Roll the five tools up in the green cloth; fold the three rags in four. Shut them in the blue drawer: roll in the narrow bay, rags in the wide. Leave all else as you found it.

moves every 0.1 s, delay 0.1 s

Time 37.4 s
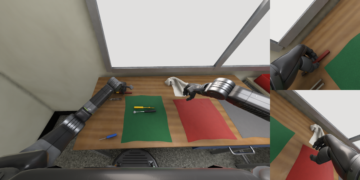C549 R587617335499600500501500600026t515527625i521567625m504567625r487567622l473570609e637561250 L479646369500600500482500402009t516465624i521440626m504442625r487445622l472444610e425610284 E500549

hold
hold
L499494499e497496503
L499487499
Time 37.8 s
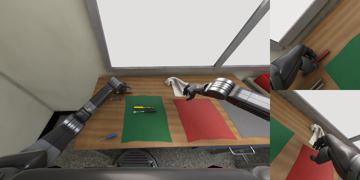C549 R587617335499600500501500600026t515527625i521567625m504567625r487567622l473570609e637561250 L479646369500600500482500402009t516465624i521440626m504442625r487445622l472445609e425610284 E500549

L499480500
L502477498
L509475491
L517478483
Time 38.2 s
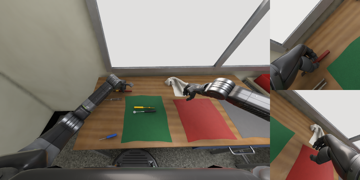C549 R587617335499600500501500600026t515527625i521567625m504567625r487567622l473570609e637561249 L480637368500600501482501402009t516465624i521440626m504442625r488445622l472445609e424607287 E500549

L524487477500499500500
L527495474499498500500t499486495r500501500
L528499473499498500500
L528498474
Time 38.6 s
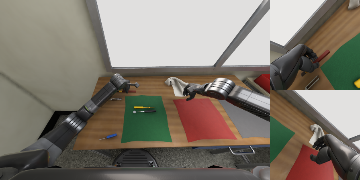C549 R587617335499600500501500600026t515527625i521567625m504567625r487567622l473570609e637561250 L489633360500600500484500401009t516465624i521440626m504442625r488445622l472445609e428609286 E500549

L528499473500498499500
L528499473m500504498r500503499
L528498473500499500500
L528498473499498500500
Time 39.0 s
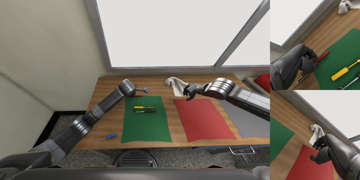C549 R587617335499600500501500600026t515527625i521567625m504567625r487567622l473570609e637561250 L501633349500600500486500401009t515465624i521440626m504442625r487444622l472445609e435613284 E500549

L528499474e521504498
L528499474500499500500e521503498
L528500474500498500500e523504496
L526503475
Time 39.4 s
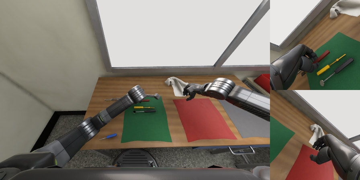C549 R586617335499600500501500600026t515527625i521567625m504567625r487567622l473570609e637561250 L515632336500600500489500401009t515466624i521440626m504442625r487445622l472445609e446615282 E500549

L518511482
L510517489
L503517496
L500513499
